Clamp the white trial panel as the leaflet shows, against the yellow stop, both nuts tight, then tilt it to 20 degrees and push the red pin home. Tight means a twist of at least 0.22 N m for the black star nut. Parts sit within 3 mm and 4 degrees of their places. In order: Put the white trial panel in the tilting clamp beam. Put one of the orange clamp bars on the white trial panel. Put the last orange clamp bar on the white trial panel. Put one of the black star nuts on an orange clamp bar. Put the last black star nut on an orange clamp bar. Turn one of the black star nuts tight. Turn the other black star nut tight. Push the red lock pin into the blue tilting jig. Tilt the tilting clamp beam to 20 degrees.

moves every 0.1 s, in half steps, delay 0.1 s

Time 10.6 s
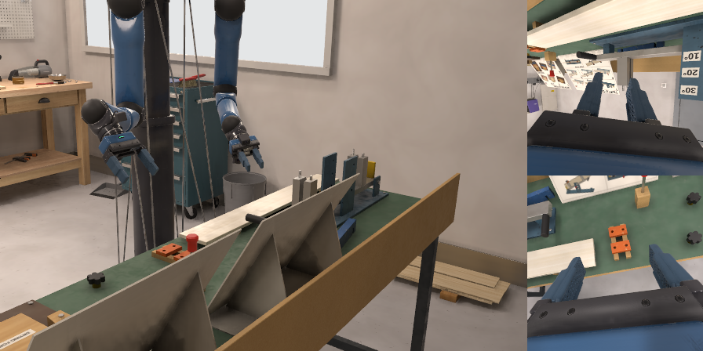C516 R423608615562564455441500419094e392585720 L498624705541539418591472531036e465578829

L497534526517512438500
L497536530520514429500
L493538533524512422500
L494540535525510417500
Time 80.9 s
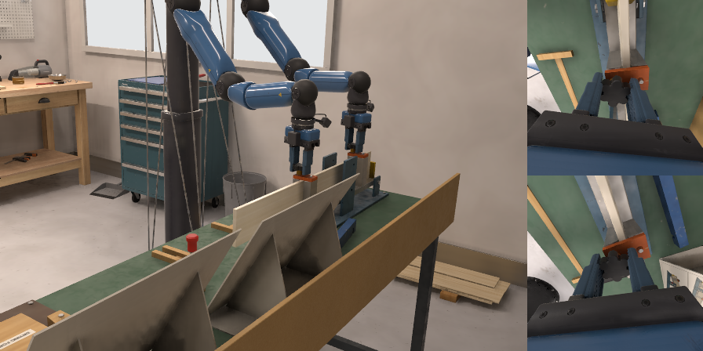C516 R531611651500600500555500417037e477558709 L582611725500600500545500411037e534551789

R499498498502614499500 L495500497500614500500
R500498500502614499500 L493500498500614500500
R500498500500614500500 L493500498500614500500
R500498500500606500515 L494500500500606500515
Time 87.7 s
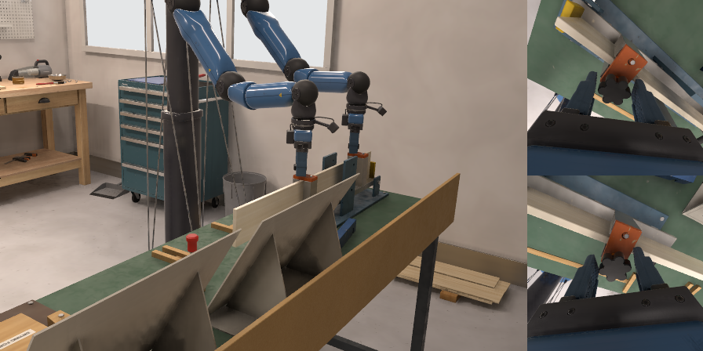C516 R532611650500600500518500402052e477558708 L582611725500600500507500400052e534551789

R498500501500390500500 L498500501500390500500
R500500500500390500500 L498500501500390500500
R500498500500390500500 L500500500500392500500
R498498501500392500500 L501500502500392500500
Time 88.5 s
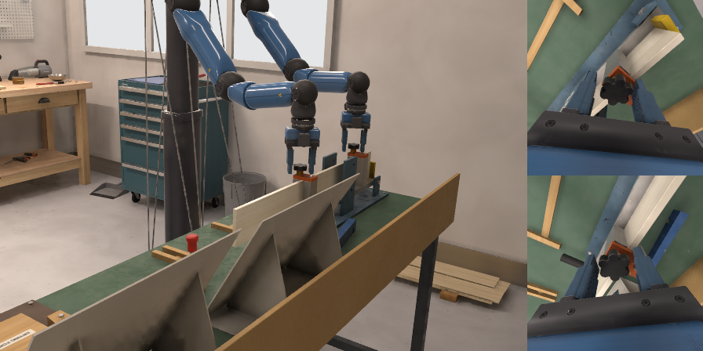C516 R531611651500600500596500529052e477557708 L581612725500600500598500518052e534551789

R500500500499390498500 L500498500500392500500
R498498501499390498500 L500498500500390500500
R498498501500392500500 L498500501500392500500
R500500500500392500500 L498500501500392500500
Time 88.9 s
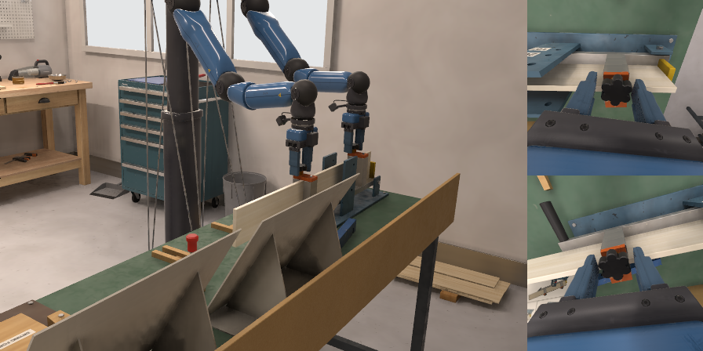C516 R531611650500600501543499590052e477558708 L581612725500600500553500585052e534551789

R500500500500390500500 L501500502500390500500
R500500500498392501500 L501498502500392500500
R500498500499400498476 L500498500500400500476
R499498502500438500500 L500500500500438500500
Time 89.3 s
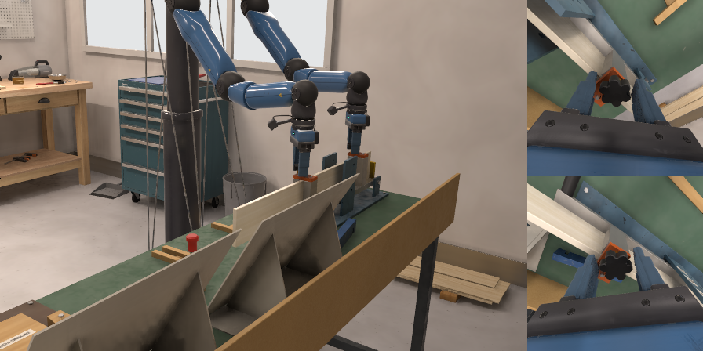C516 R532612650500600501464500593052e477557708 L582612725500600500474500597052e534551789

R498498501500478500500 L498500501500478500500
hold
R500500500
hold
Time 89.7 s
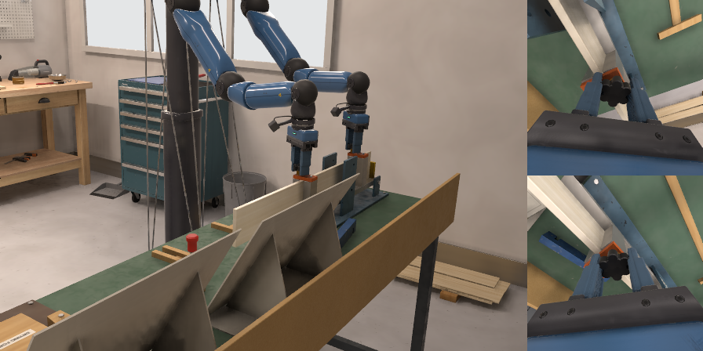C516 R531611651500600501455499589037e477557708 L581612725500600500465500594038e534551789

hold
hold
R500500500500540500500 L500500500500540500500
R500500500500580500500 L500500500500580500500
R500500500500592500500 L500500500500592500500
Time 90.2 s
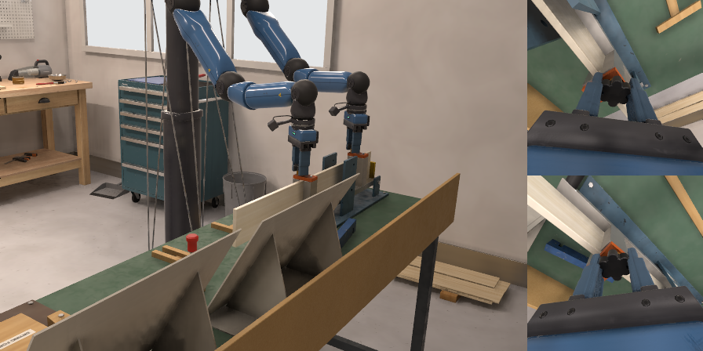C516 R531611651500600501483499599037e477558708 L581612725500600500494500600037e534551789

R500500500500594500500 L499500498500594500500
R500500500500594500500 L499500498500594500500
R500500500501592502500 L501500498500592500500
R500500500501594502500 L501500498500592500500
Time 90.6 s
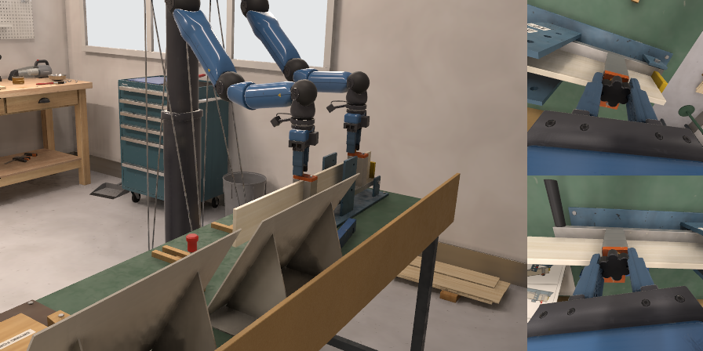C516 R531612651501600500552499585037e476558708 L581612726500600500561500579037e533551789

R500500500501594502500 L499500496500594500500
R500500500501592502500 L499500496500594500500
R500500500501592502500 L499500496500592500500
R500500500502594501500 L499500496500592500500
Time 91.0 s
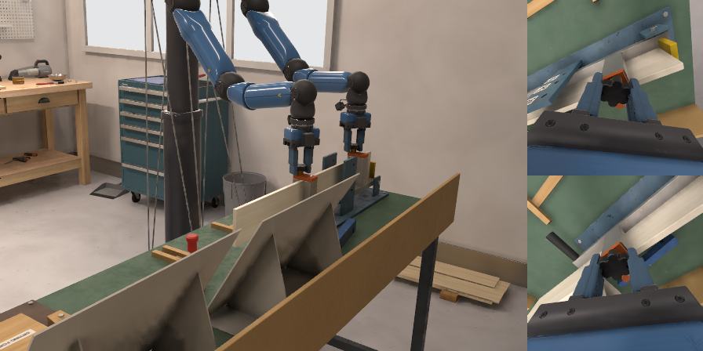C516 R531612650501600500595499530037e476558709 L582612726500600500598500520037e533552789

R500500500502594501500 L498500494500594500500
R500500500502592501500 L496500495500594500500
R502500501502592501500 L496500495500594500500
R502500501502594501500 L496500495500594500500
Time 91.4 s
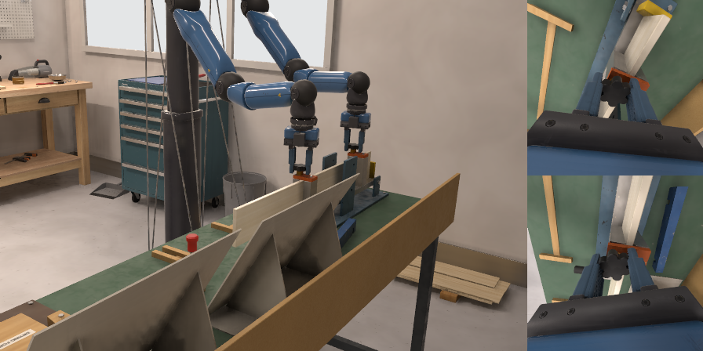C516 R531612650500600499592499460037e476558709 L582612726500600500587500450037e534552789

R502500499502594501500 L494500495500594500500
R502500499502594499500 L494500495500594500500
R502500499502592499500 L494500495500594500500
R502500499502592499500 L493500496502592499500
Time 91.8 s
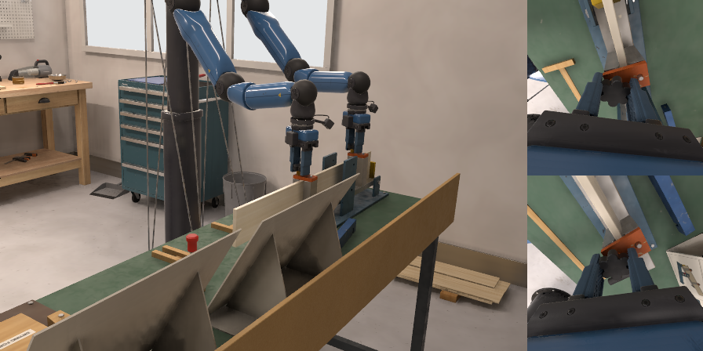C516 R531612650500600499542499409037e476558709 L582612725500600500532500405037e534551789

R502500499502592499500 L493500498502592499500
R502500499502586499500 L493500498500588500500
R502500499502580499500 L493500498502580499500
R502500499502568499500 L494500500502568499500
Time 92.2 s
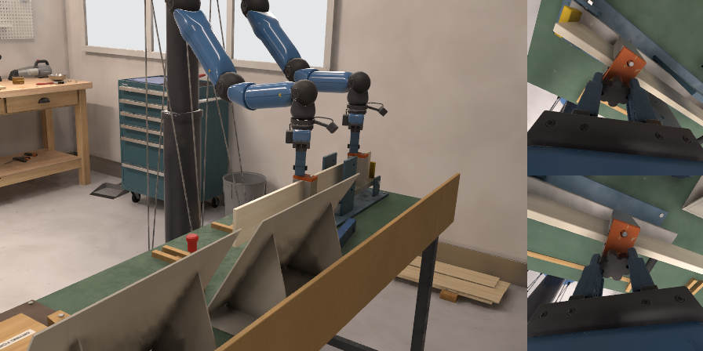C516 R531612651499600499478499403037e476558709 L582612725500600500468500405037e534551789

R502500499502554499500 L494500500502554499500
R502500499502532499500 L494500500502534499500
R502500499501512498500
R502500499501506498500
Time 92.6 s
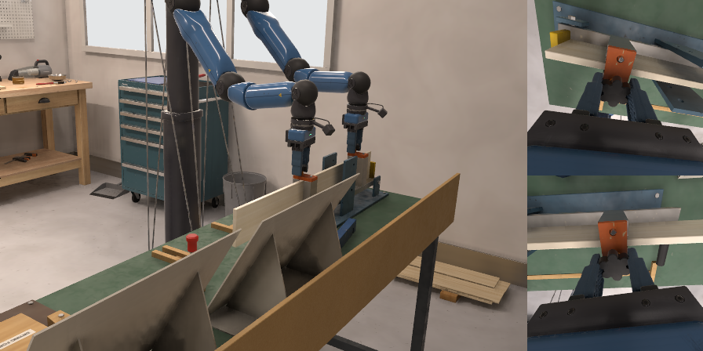C516 R531612651499600500456499410037e477558709 L582612725500600500446500416037e534551789

hold
R502500499501504498523 L494500500500504500523
hold
hold
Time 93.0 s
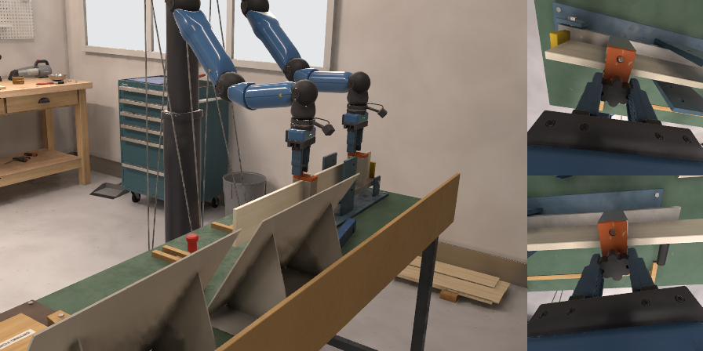C516 R531612651499600500455499411037e477558709 L582612725500600500445500416044e534551789

hold
L500498500
hold
hold
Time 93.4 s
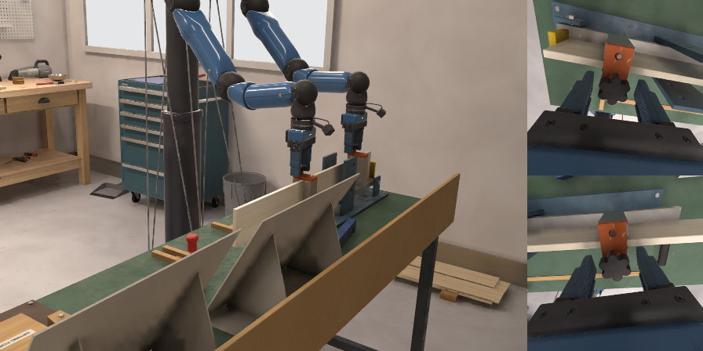C516 R531612650500600500454500411060e477558709 L581612725500600500444500417060e533552789

hold
hold
R501474498492500486500 L504474499492500486500
R508448498483500472500 L507450494482500474494
R519434509481494464500 L500448485476504470500
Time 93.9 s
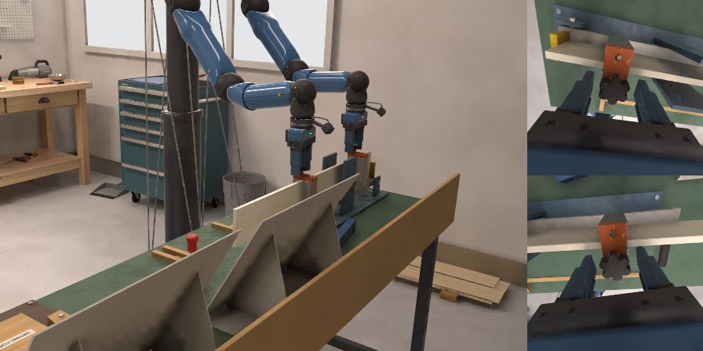C516 R532608650508600496454500411060e473562712 L582608724507600495444500417060e530557793

R535428519483488457500 L495452470474510468500
R549424529485484450500 L491456448468516464500
R558422533484480446500 L490456432463520459500
R563420535481480445500 L488454424460522456500
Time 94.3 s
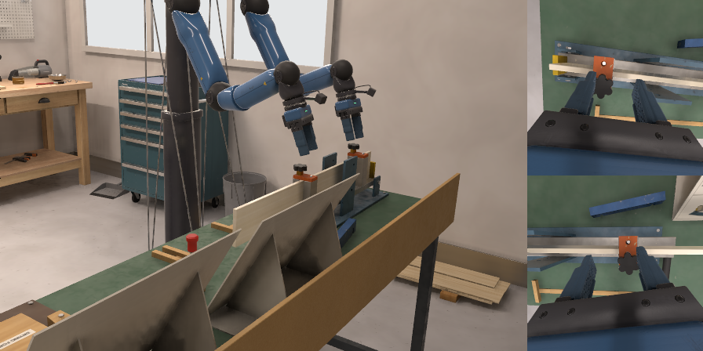C516 R540592655541590486462502407060e466570719 L581597716530591471436497423054e521566798

R558422535482482447500 L486452427461520455500
R547434530485484457500 L487460443470514463500
R532452522488490468500 L488470462479510473500
R518474511493496483500 L494484479487506485500
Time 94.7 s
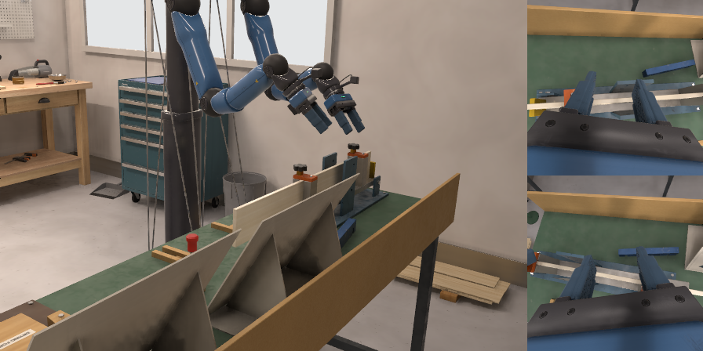C516 R552577661571568482475501403060e461574724 L578588702549569446426499432054e514570802

hold
L501500498499500498500
hold
hold
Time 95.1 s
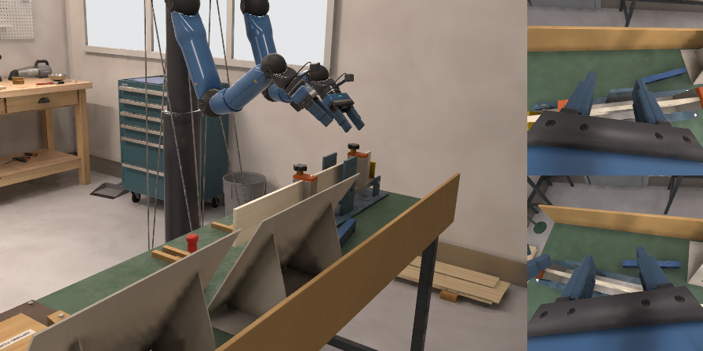C516 R553575662574565482476500403060e461574725 L578587700551564443425500434054e513571802

hold
B502496496
B506488490
B510479483
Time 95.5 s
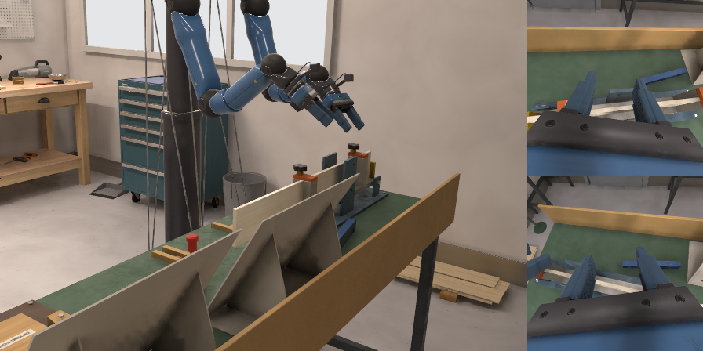C516 R552575661574564481475500403060e460574722 L577587698550564442425500434054e513571799

B514471476
B518463469
B521455464
B523449459
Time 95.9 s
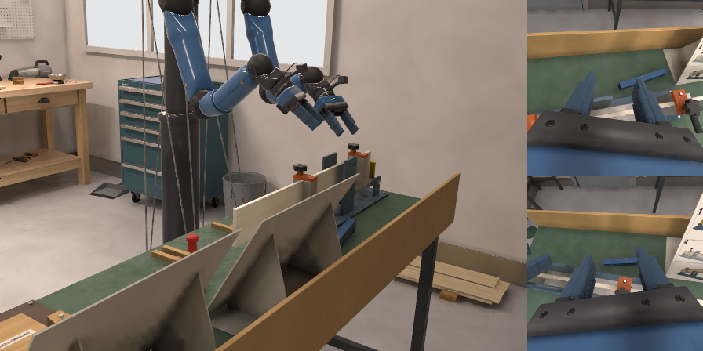C516 R537575637572565475467500406060e449574703 L565587672546564438420500441054e509571775

B524446455
B525443452
B526440451
B527438450
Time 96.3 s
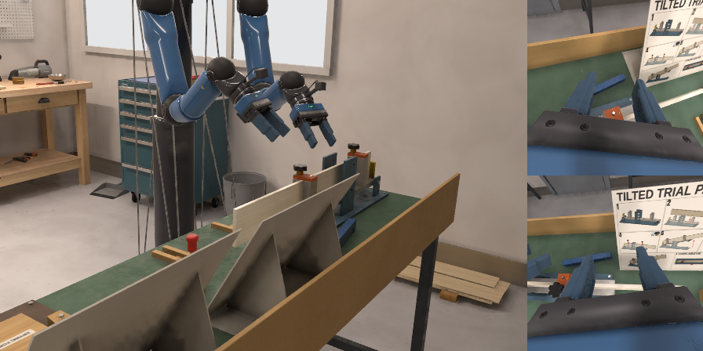C516 R506575598568565465454500411060e427574677 L539587630536564433412500453054e497571739

B527439450
B527441451
B525444454
B523448457
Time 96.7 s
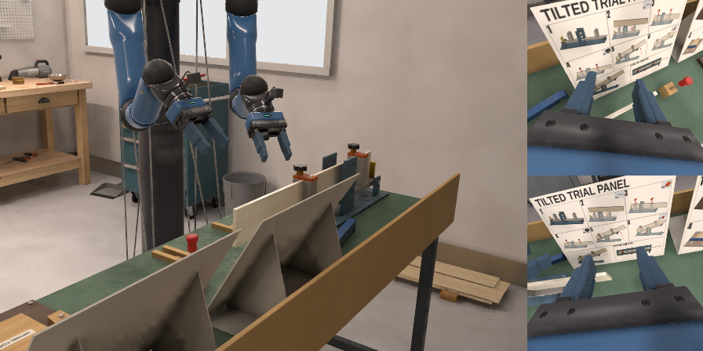C516 R467576562562565455441501419060e402574653 L504587588526564428406500467054e480571704

B521454461
B519460466
B515467473
B512475479
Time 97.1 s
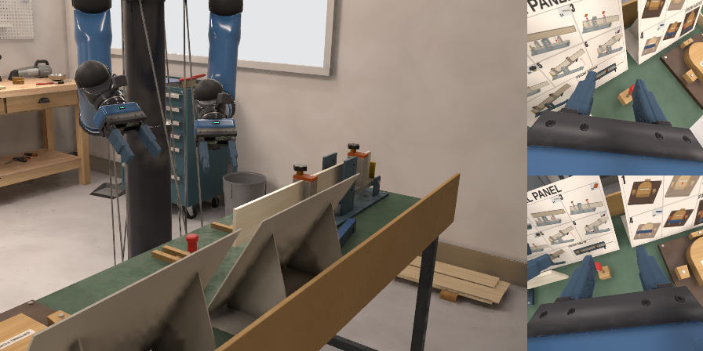C516 R434575540557564449432501426060e382574638 L474587561518564426403501477054e465571681

B508484486
B504492494
hold
hold
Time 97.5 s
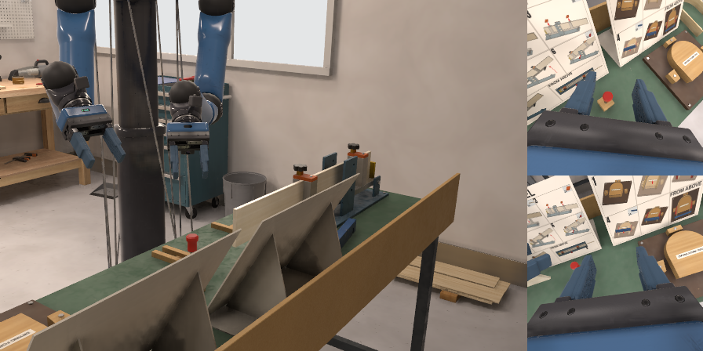C516 R423576534555565447430501429060e376574635 L464587554515564425402501481054e461571675

hold
hold
hold
L495528497
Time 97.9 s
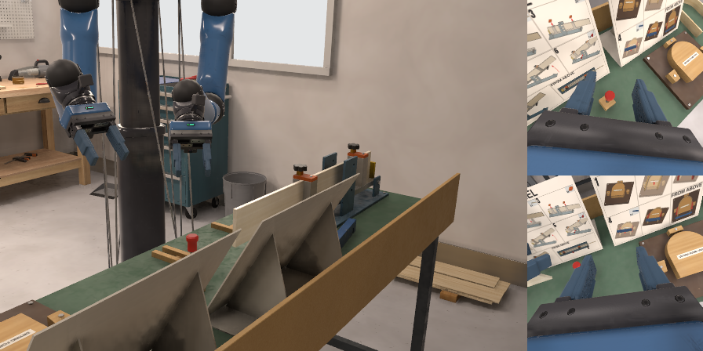C516 R424575535555564446430500429060e377574635 L465587555515564425402500481054e461571676

L496556499
L497574503
L499582502
L499582498
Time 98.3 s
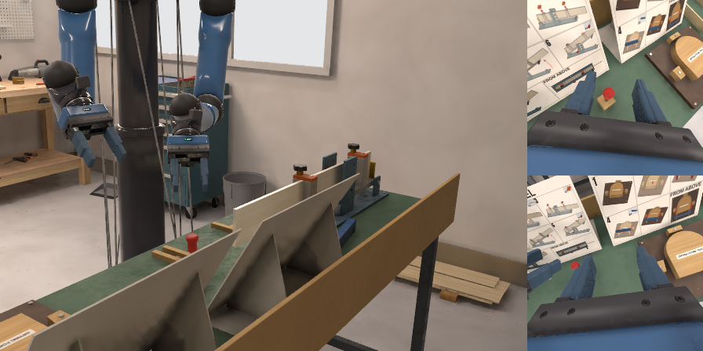C516 R424575534555565447430500429060e377574635 L464600554515564425402500481054e461572678

L500574492
L501560489
L501544489
L501524496
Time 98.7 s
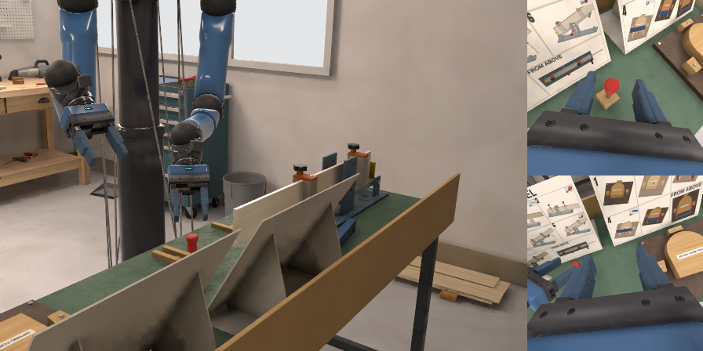C516 R424575534555565447430500429060e377574635 L464615553515564425402500481054e461571676

hold
hold
hold
L502524493
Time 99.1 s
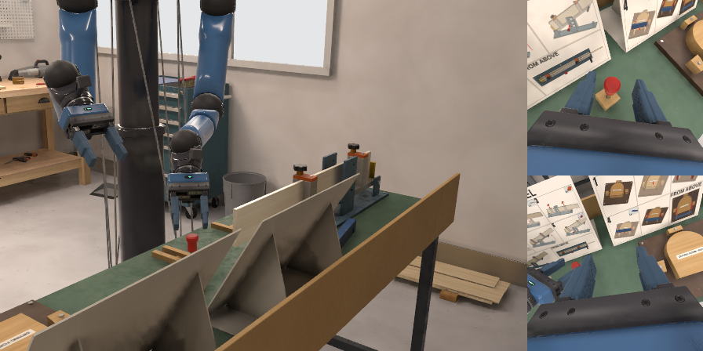C516 R424575535555565447430500429060e377574635 L464617552515564425402500481054e461571676

L506548486
L507548488
L503538495
L500522500
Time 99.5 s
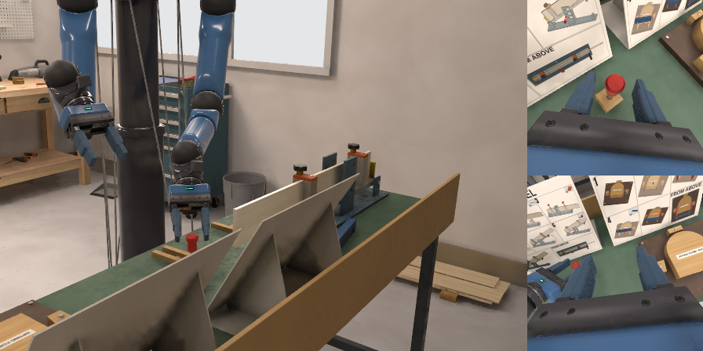C516 R424575534555565447430500429060e377574635 L465625550515564425402500481054e461568672

hold
hold
L501498502500500500463
hold
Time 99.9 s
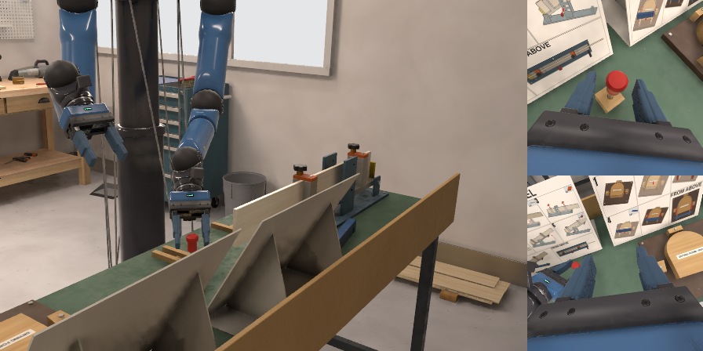C516 R424575535555564447430500429060e377574635 L465628550515564425402500481054e461568671

hold
hold
hold
hold
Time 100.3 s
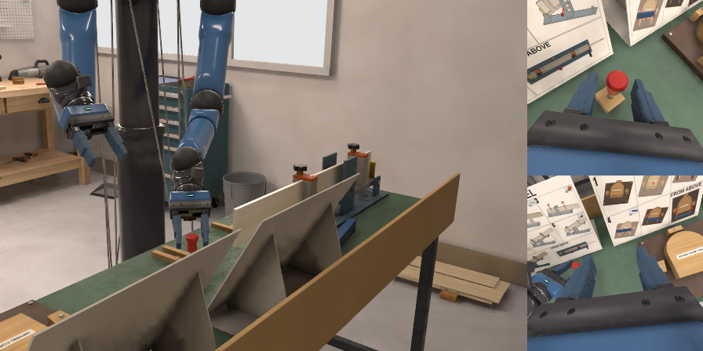C516 R424575534555565447430500429060e377574635 L465628550515564425402500481036e461568671

hold
hold
hold
hold
L500474500
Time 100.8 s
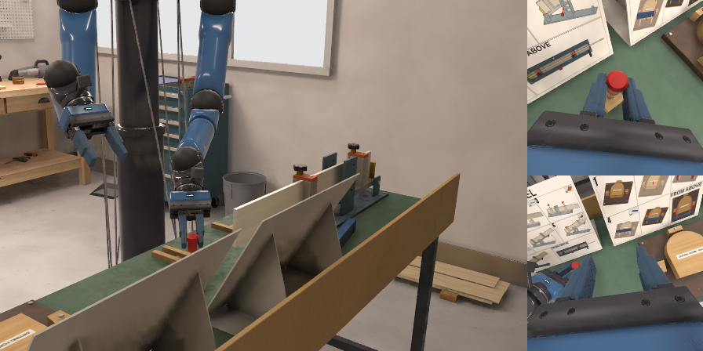C516 R424575534555565447430500429060e377574635 L465628550515564425402500481027e461568671

L500448500
L498434501
L497432503
L483428512
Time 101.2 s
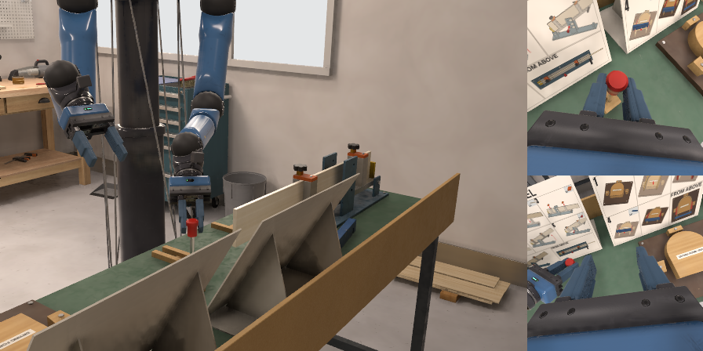C516 R424575535555565447430500429060e377574635 L465615550515564425402500481027e461570674

L467428522
L456432528
L454434528
L460448527
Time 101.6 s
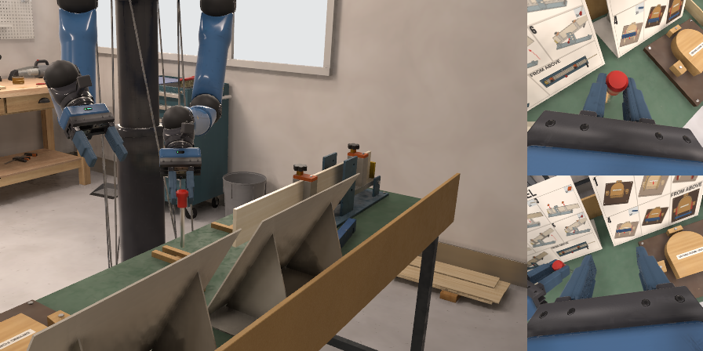C516 R424575534555565447430500429060e377574635 L456599556515564425402500481027e458572679

L472462519
L486480508
hold
hold
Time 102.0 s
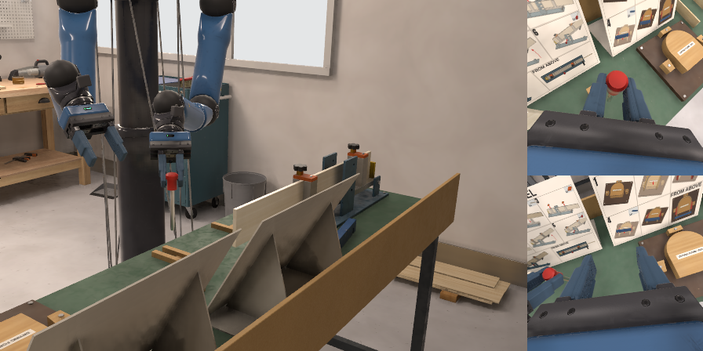C516 R424575535555564447430500429060e377574635 L453594558515564425402500481027e457573680

hold
B500501500
B497504501
B492508503
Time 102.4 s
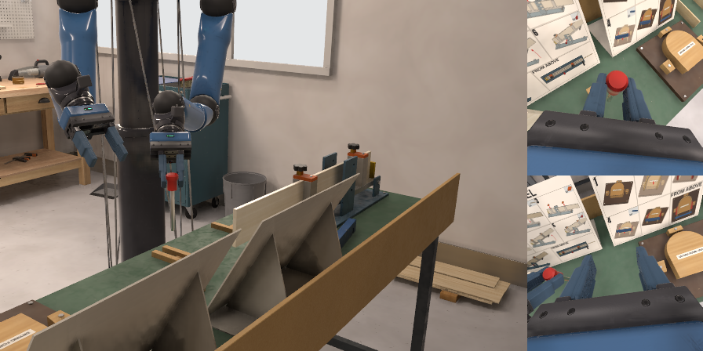C516 R424575535555565447430500429060e377574636 L453595559515564425402500481027e457573680

B487514506
B482520508
B477526509
B472530511
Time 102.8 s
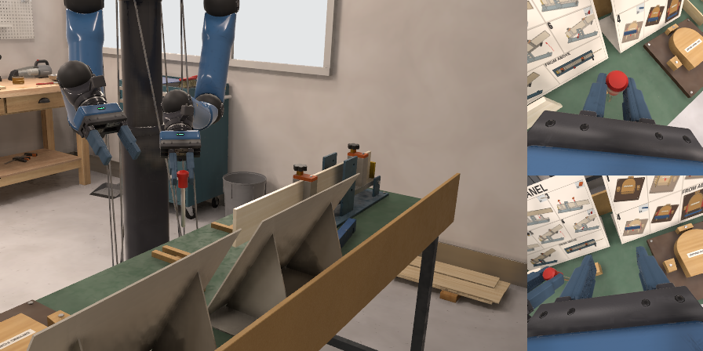C516 R433576546556565448432501427060e383574646 L461595570517564425402500478027e462573692

B469534513
B466537515
B464539515
B463540515
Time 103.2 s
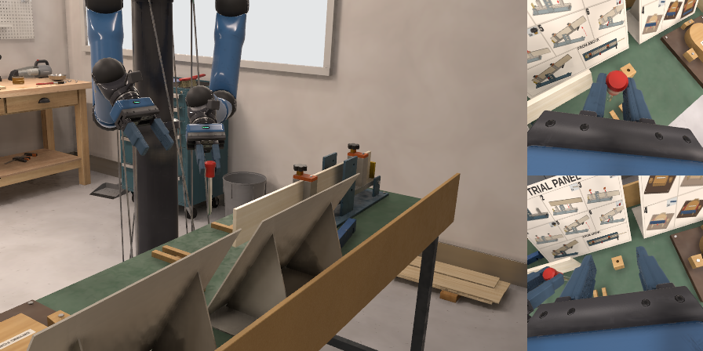C516 R448575568558565450435500424060e394574665 L475595594520564426403500474027e471573715

B462542516
B462542516
B463540516
B465538515
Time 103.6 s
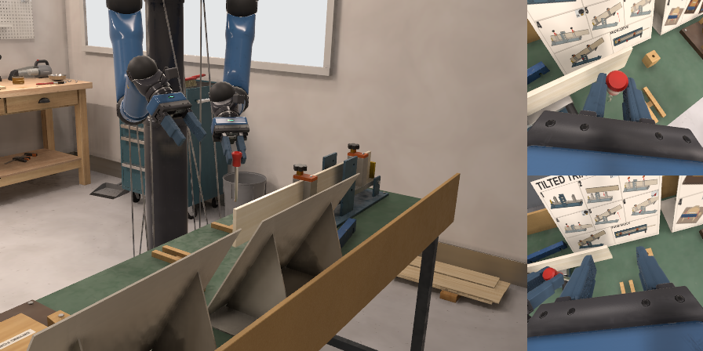C516 R465575594560565453439500421060e406574688 L490594621523564427405500469027e480573742

B468536514
B471532512
B475528511
B479523509
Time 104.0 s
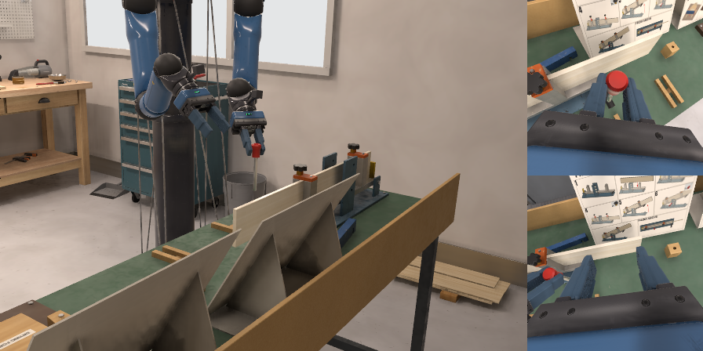C516 R477575615562564456442500419060e414574706 L501594643526564428406500466027e486573763

B484518507
B489512505
B495506502
hold
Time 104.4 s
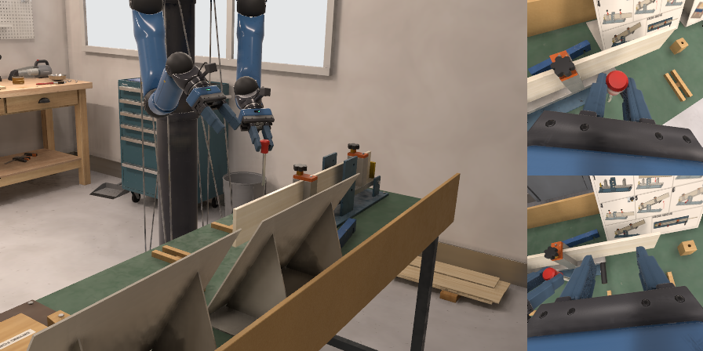C516 R481574623563564456443500418060e417574713 L505594652527564428407500464027e489573771

hold
hold
hold
hold
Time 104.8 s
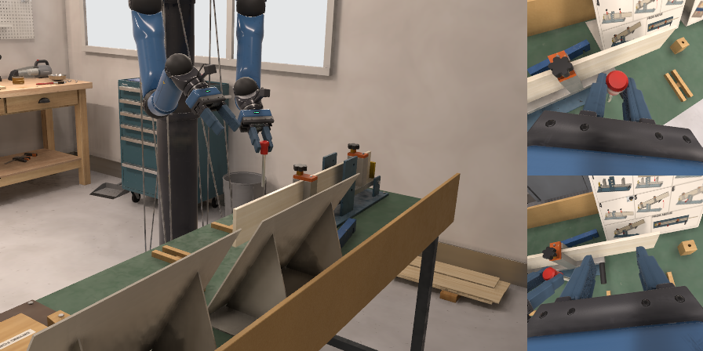C516 R481575621563565457443500418060e417574713 L505595650527564429407500464027e489573771

L502498508497498503500
L504506522490482522500
R500504500500500500494 L509514537483464541500
R506526507502500499500 L516520552477450557500
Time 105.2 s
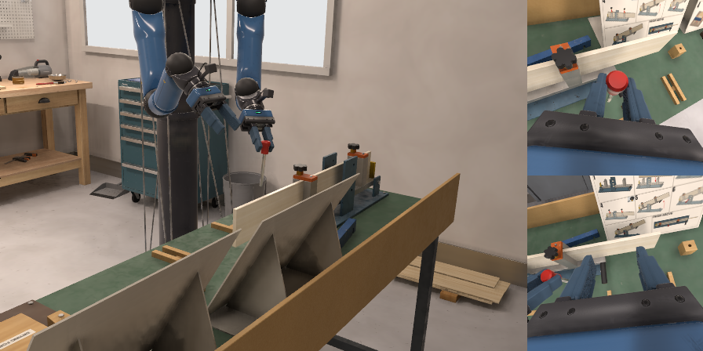C516 R481575622563564457443500418060e417574713 L506596655527564428414483452027e489575775

R515552516505500496500 L518522561472442567500
R523570527507500494500 L520524565469440572500
R526580530507500494500 L518524566469440572500
R526588530507502496500 L518524566469440572500
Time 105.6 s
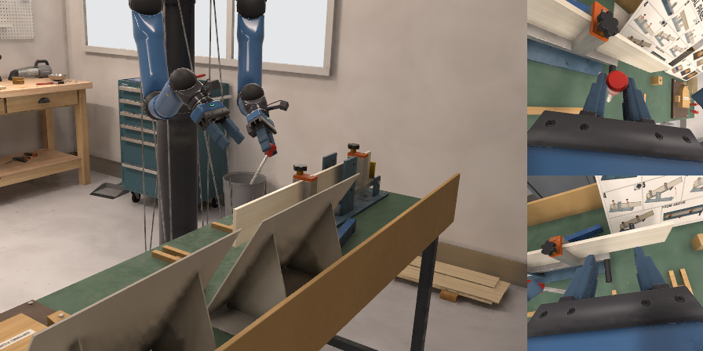C516 R486590627565564460443506418054e416577720 L510601669526562426464435433027e490581790

R526590530507502496500 L518524566470440574500
R528590529507500494500 L517524564473440575500
R527588527507500494500 L519524563473442575500
R525588526507500496500 L517526564471442576500
